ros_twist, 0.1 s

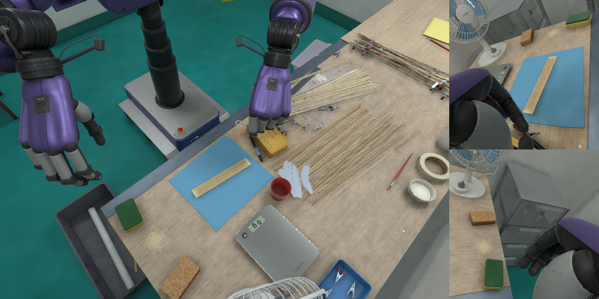R 692 -608 231, 3 9 -100, 79 -62 -3, 88, tips 26 25 218, 37 139 219, 7 139 219, -22 140 212, -48 143 191. L 849 -108 80, -5 -6 -100, -63 78 -2, 0, tips 27 -65 196, 31 -99 198, 11 -79 109, -17 -75 98, -39 -73 89. Camera 1225 -600 866, -40 37 -84, 67 74 0

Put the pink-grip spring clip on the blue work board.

right_twist: {linear: {x: 0.000, y: 0.000, z: 0.000}, angular: {x: 0.00, y: 0.00, z: 0.00}}
right_gripper: {position: 0.088}
right_thumb: {thumb_x: 0.000, thumb_y: 0.000, thumb_z: 0.000}
right_index: {index_x: 0.000, index_y: 0.000, index_z: 0.000}
right_middle: {middle_x: 0.000, middle_y: 0.000, middle_z: 0.000}
right_ring: {ring_x: 0.000, ring_y: 0.000, ring_z: 0.000}
right_little: {little_x: 0.000, little_y: 0.000, little_z: 0.000}
left_twist: {linear: {x: -0.038, y: -0.227, z: -0.038}, angular: {x: 0.00, y: 0.00, z: 0.00}}
left_gripper: {position: 0.000}
left_thumb: {thumb_x: 0.000, thumb_y: 0.000, thumb_z: 0.000}
left_index: {index_x: 0.000, index_y: 0.000, index_z: 0.000}
left_middle: {middle_x: 0.000, middle_y: 0.000, middle_z: 0.000}
left_ring: {ring_x: 0.000, ring_y: 0.000, ring_z: 0.000}
left_little: {little_x: 0.000, little_y: 0.000, little_z: 0.000}
